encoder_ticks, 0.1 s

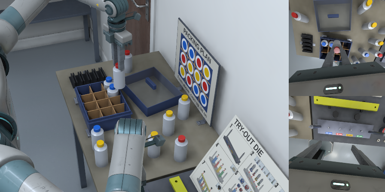R joints 112 66 -107 136 99 -86 69, 417 -315 216, 0 0 -100, 0 -100 0, 128. L joints 104 55 -97 114 -81 91 -101, 545 301 241, 1 1 -100, 34 -94 -1, 25. Torso joints 772. Base. Camera 210 -1056 1228, 24 73 -64, 95 -30 1
3323,2796,833,3600,3170,1071,2834,128,3234,2669,944,3344,1121,3085,895,25,772,0,0,2048

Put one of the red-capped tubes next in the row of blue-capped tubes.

3323,2796,833,3601,3170,1071,2834,128,3224,2659,947,3390,1122,3070,951,21,772,0,0,2048
